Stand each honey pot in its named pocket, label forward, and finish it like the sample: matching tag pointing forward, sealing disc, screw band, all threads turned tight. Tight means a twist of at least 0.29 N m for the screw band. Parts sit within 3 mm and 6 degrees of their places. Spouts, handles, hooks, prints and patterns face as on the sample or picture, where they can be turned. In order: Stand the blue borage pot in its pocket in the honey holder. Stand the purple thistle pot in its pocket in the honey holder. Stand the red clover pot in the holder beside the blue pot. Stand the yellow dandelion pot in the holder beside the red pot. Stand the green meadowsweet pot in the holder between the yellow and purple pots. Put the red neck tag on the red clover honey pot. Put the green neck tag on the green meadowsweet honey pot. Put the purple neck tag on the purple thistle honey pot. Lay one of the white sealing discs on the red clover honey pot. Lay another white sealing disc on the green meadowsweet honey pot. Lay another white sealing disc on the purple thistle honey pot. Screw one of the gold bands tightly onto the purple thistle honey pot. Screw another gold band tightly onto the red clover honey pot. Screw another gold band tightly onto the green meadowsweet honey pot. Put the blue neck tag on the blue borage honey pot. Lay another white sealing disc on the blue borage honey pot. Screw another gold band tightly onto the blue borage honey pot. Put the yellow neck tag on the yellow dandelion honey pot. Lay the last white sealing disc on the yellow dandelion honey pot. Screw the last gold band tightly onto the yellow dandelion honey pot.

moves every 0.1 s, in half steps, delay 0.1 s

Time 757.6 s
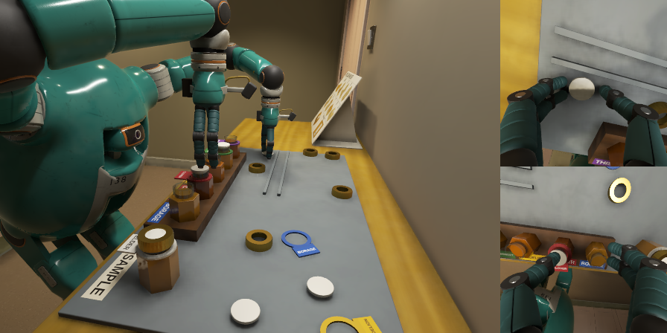C521 R478542381500600500500500400068t500457646i512542647m488542647e434496323 L512574482500600500503500400045t500531645i512469646m488469647e479502547

hold
Lt500500501
Lt500496500i500503500m500504500
L501504502500500500500t500495500i500504500m500505500
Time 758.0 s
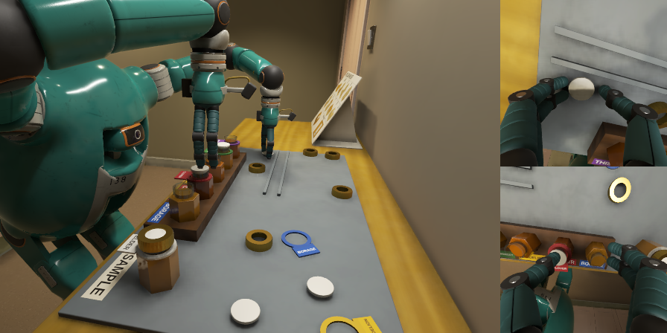C521 R478542381500600500500500400068t500457646i512542647m488542647e434496323 L512574482500600500503500400043t500531646i512470646m488471647e478502547

L501502502i500504500m500505500
Lt500494500i500504500m500505500
Lt500497499i500501500m500502499
Lt500495498i500503499m500503499
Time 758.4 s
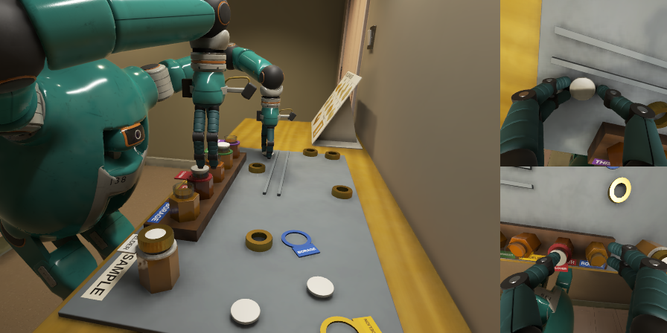C521 R478542381500600500500500400068t500457646i512542647m488542647e434496323 L512574482500600499503499400036t500528646i512474646m488475647e478502547

Lt500495498m500503499
L500494500t500495499i500503500
L500486500
L497472499t500497500
